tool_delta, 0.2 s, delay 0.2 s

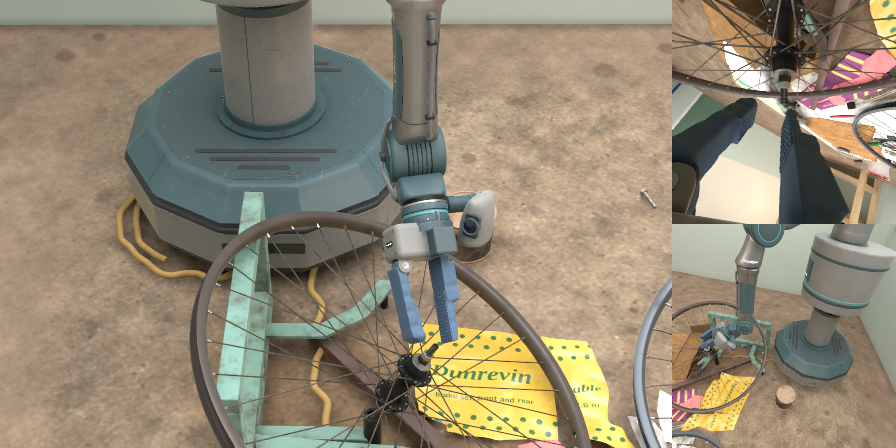R 127 1018 889, 14 59 -79, 92 23 33, 35. Camera 1285, -1 68 74, 100 2 0

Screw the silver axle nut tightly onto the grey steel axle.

R491493502505508532504
